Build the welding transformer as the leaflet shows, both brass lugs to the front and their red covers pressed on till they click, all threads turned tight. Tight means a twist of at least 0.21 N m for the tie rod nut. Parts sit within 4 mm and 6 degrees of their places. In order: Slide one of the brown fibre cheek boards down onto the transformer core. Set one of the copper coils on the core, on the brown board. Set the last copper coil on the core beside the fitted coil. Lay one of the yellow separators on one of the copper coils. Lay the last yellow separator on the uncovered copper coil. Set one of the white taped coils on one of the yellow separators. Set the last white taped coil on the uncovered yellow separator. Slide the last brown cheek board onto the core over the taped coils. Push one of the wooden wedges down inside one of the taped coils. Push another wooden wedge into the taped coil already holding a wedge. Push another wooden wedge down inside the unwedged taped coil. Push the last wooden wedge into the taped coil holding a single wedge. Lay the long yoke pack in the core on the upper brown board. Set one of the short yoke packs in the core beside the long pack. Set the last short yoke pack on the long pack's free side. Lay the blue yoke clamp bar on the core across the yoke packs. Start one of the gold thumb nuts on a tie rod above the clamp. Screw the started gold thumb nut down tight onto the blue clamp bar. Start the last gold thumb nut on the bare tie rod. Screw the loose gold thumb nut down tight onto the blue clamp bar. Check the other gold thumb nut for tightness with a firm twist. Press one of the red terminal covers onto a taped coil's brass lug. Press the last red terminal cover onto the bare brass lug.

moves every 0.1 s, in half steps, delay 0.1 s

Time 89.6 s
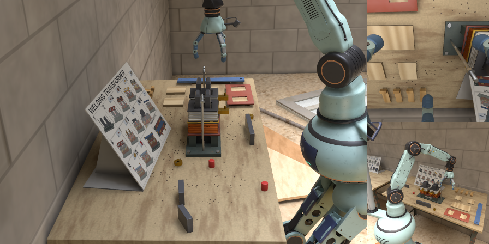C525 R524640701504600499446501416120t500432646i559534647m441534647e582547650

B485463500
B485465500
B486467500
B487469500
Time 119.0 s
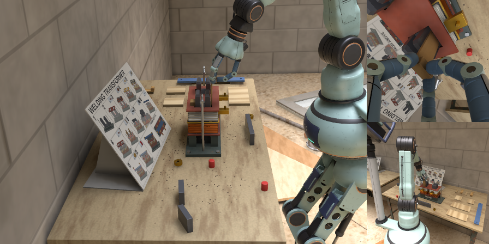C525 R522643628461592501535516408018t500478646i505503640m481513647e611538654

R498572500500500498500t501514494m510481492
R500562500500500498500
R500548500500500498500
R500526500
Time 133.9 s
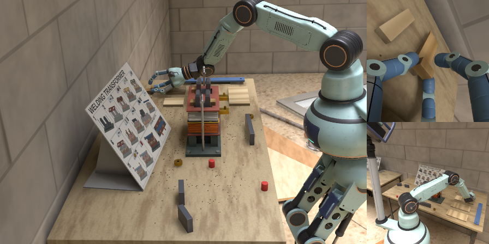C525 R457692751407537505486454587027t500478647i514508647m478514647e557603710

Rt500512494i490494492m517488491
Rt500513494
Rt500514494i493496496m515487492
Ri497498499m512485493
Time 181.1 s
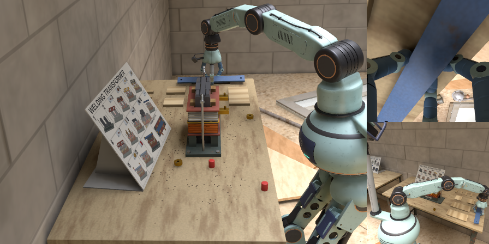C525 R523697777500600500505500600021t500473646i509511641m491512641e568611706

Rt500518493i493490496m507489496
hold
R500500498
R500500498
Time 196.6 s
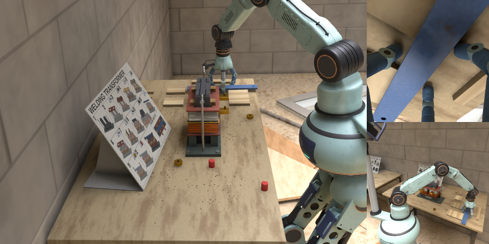C525 R534696753500600501501499600074t500455647i540523647m461523647e570582694

R501488492500506500500
R501488494
hold
hold
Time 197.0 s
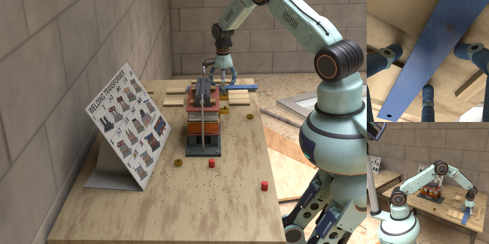C525 R534695752500600501504499600074t500455647i540523647m462523647e570580693

hold
Rt500513501
Rt500509502m499500499
Rt500510502
Rt500511501
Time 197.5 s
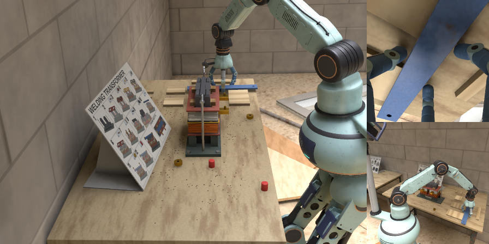C525 R534695752500600501504499600068t500464648i540523647m462522647e570580693

Rt500511500
Rt500513499
Rt500515497
Rt500517496
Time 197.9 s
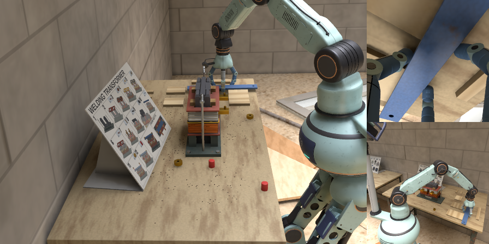C525 R534694752500600500504500600065t500471650i539524647m461524646e570580693

Rt500520494
Rt500522491
Rt500523489
Rt500523489
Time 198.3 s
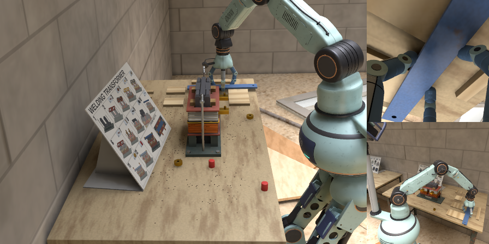C525 R534695752500600501504499600064t500477649i540528647m461528646e570580693

Rt500523488i499493500m501493501
R500498502
R500494502
R500490502
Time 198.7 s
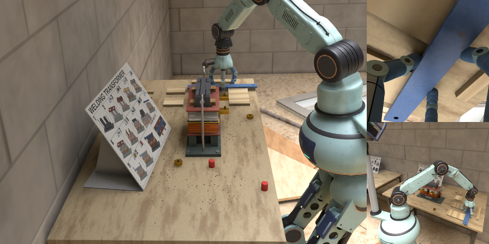C525 R534695752500600501504499600065t500482647i540532647m460532647e570580693

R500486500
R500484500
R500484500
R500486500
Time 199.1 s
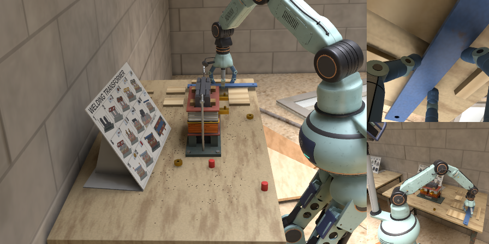C525 R534693752500600500504500600065t500482646i540533647m460533647e570579692

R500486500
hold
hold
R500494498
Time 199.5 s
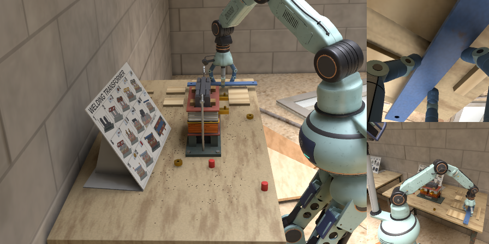C525 R534691753500600501504499600053t500494641i540528647m460528647e571578692

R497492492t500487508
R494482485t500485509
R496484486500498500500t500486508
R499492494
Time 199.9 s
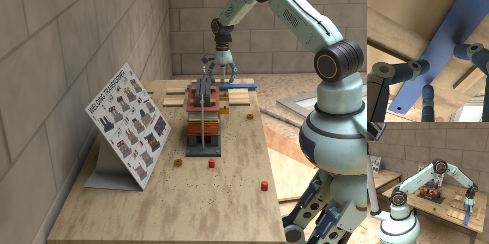C525 R533689751500600501504499600051t500490644i539523647m461523647e571576690

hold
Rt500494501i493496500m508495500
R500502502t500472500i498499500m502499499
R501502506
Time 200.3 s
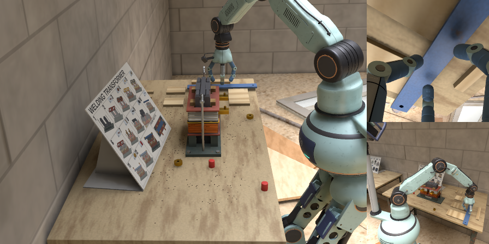C525 R533688750500600501503499600052t500482647i536521647m464521647e571576690

R502504512498500500500i502501500
R502506514496502501500m498501500
R502508516496502501500
R503508518496502501500
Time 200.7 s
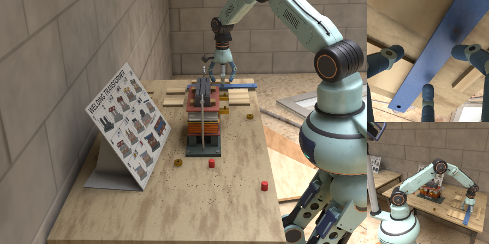C525 R534689752500600499503501600069t500457647i537521647m463522646e571578691

R504506516
R504504514498500500500
R501504510498500500500
hold
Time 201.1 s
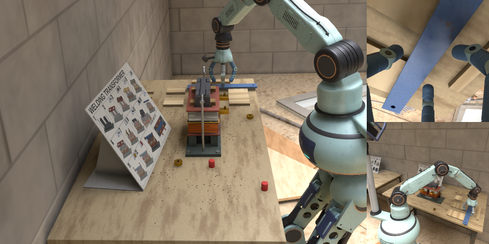C525 R534690756500600497504503600070t500457647i537522647m463522647e571582695

hold
hold
hold
R500504500
R500510500
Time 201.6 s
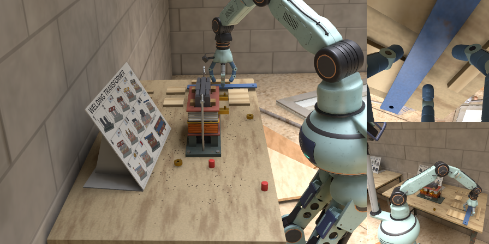C525 R534690756500600497504503600070t500457647i537522647m463522647e571582695

R500516500
R500518498
R500514498
R499510496
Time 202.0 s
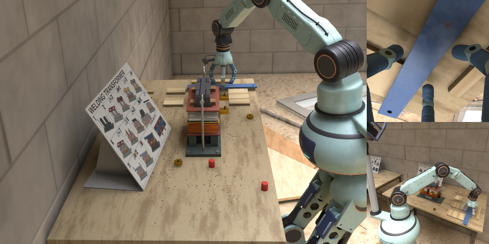C525 R534694756500600496504504600070t500457647i537522647m463522647e571584696

R499506494
R501502490
R500500488
R500500484m500499500
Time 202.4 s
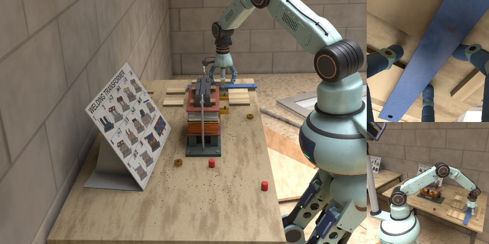C525 R534695754499600497504503600071t500457647i537523647m463523647e570583695

R500500484500500500500m500498500
R500500486i500497500m500497500
R499500490m500496500
Ri500496499
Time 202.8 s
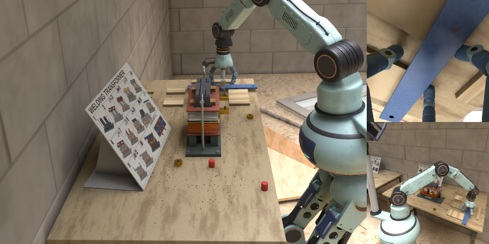C525 R534695752499600497504503600072t500457647i537524647m463524647e570581694

Ri500495499m500495500
hold
Rt500506500
Rt500509503
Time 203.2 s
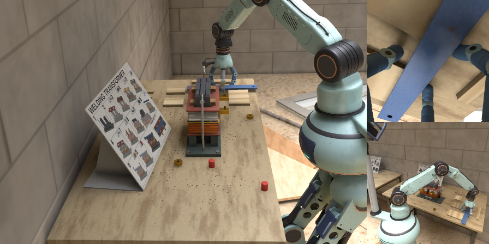C525 R534695752499600497504503600070t500457647i537521646m463521647e570581694

hold
Rt500509502
Rt500513500
Rt500514499
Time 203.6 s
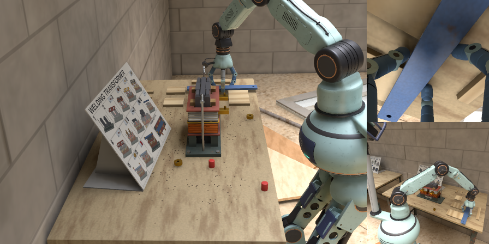C525 R534695751500600497504503600063t500467650i538520646m463520647e570581694

Rt500515498
Rt500515497i499497500
hold
hold
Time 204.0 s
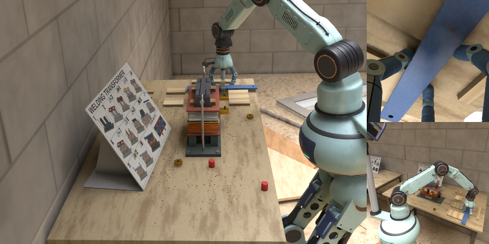C525 R534695751500600497504503600062t500471651i538523646m463523647e570581694

hold
R500498500
hold
R500496500
R500492500
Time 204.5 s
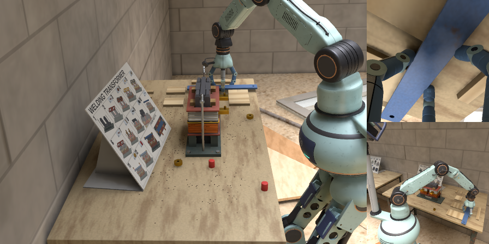C525 R534694751499600497504503600062t500473651i537524646m462524647e570581693

R500488500
R500486500
R500486500
hold
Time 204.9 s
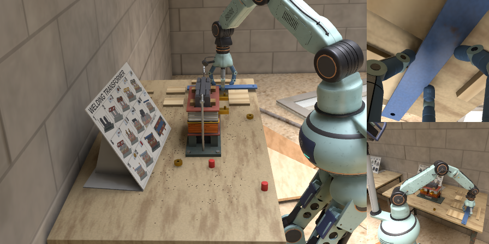C525 R534693751499600497504503600061t500473651i538523646m462524647e571580693

hold
Rt500503500i499495500m501496500
hold
Rt500502500i499496500m501497500
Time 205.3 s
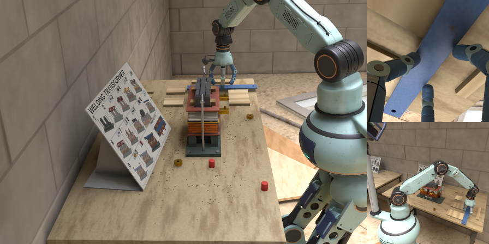C525 R534692752499600497504503600055t500480649i537521647m462522647e571579693

R500500500t500500499i500502500m500499500
R500496500t500498500i502505500m499500500
R501496504t500496500i504505500m497502500
R501498508t500493500i506505500m495503500
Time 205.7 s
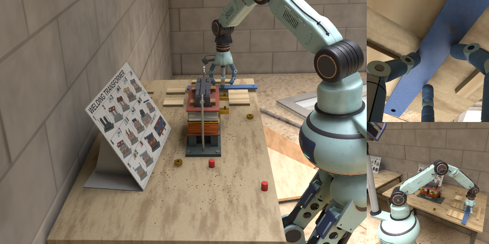C525 R534691752499600497504503600056t500480649i538521647m461522647e571579693

R502500514502500500500t500473498i515509500m486509500
R500500516t500471498i515509500m486508500
R500500514502502500500i509505500m491505499
R501500510t500491499i500500499m500500499
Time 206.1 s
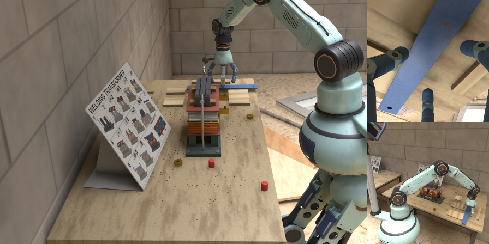C525 R534691755500600498504502600094t500453648i552530647m449530648e571581694

R501500506t500498499i495497500m505497499
Ri493496500m507496500
Ri494497500m506497500
Rm504498500
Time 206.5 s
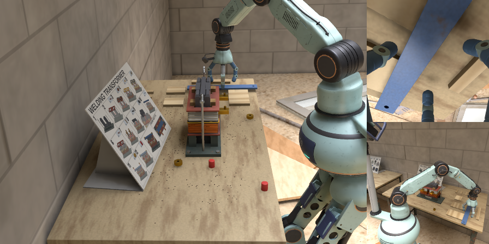C525 R534691756500600498505502600091t500449647i547527647m453527647e571581694

Ri498499500
hold
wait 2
R500504500
R500512500
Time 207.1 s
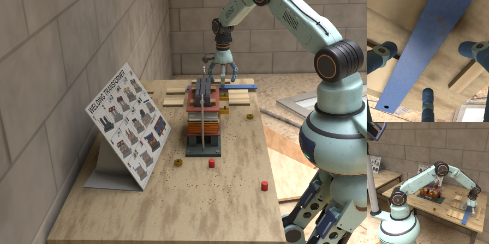C525 R534691756500600498505502600087t500449646i544526646m456526647e571581694

R500518500
R500518500
R500514500
R500512500
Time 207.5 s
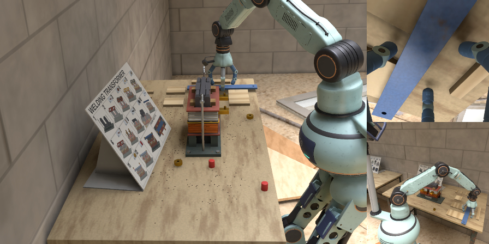C525 R534695756500600498505502600087t500449646i544526646m456526647e570583695

hold
hold
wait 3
R500498500
hold
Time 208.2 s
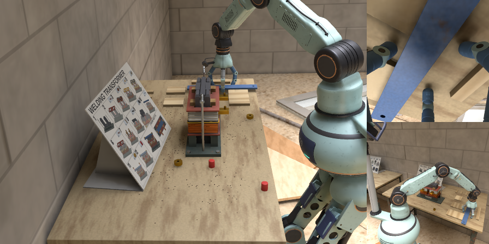C525 R534695756500600498505502600087t500449646i544526646m456526647e570584695

hold
hold
Rt500512500i490494500m510494500
hold
Rt500512500i490494500m510494500
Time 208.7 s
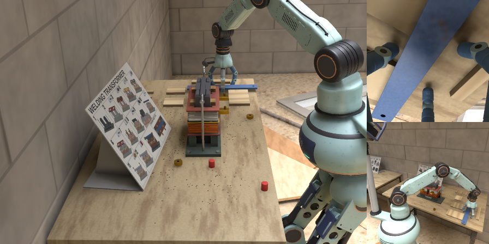C525 R534695756500600498505502600072t500456647i538522647m462522647e570583695

Rt500499500i490494500m510494500
Rt500497500i490494500m510494500
Ri490494500m510494500
Ri490494500m510494500
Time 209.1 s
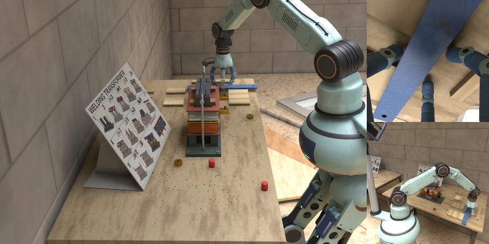C525 R534695756500600498505502600056t500455647i527516647m473516647e570583695

Ri489494500m511494500
Rt500504500i497498499m503498499
Rt500515497i488493494m511493494
Rt500510500i496498500m504498500
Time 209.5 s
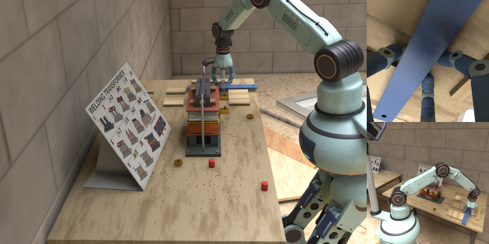C525 R534695756500600498505502600041t500458647i518511645m482511645e570583695

Rt500504499i496497499m505497499
Rt500514496i488490493m513490493
Rt500525492i477484483m523484483
Rt500528491i476483482m524483482
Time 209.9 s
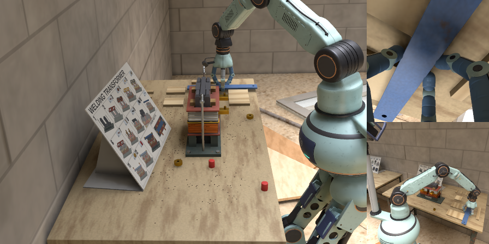C525 R534695756500600498505502600029t500459646i509509642m491509642e570584695

Rt500530490i483483487m517483487
Rt500531489i488483490m512483490
Rt500529490m511483490
Ri488482489m511482489
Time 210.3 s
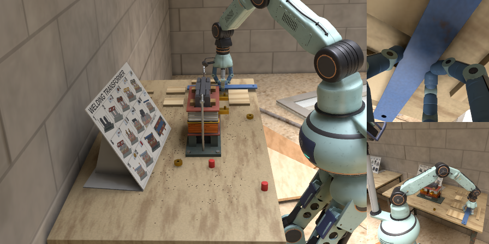C525 R534695756500600498505502600025t500459646i505509642m494509642e570584696

hold
Ri482485485m518485485
R500498498
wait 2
R500500500496500501500
R500500500494500501500
R500502502494500501500
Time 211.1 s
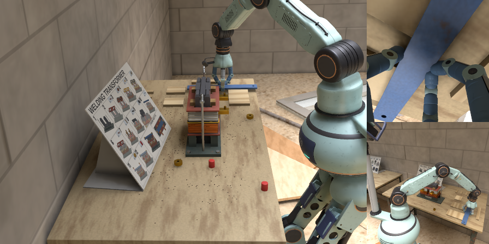C525 R534695755499600496505504600025t500459646i505509642m494509642e570584696

R500504502492500501500
R500504502492500499500
R500504502494500499500
R500504500496500501500
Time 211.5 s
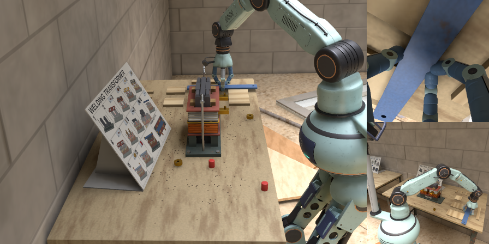C525 R534696756500600491505509599025t500459646i505509642m494509642e571587698

hold
Rt500528491i484484486m516484486
hold
R500504502
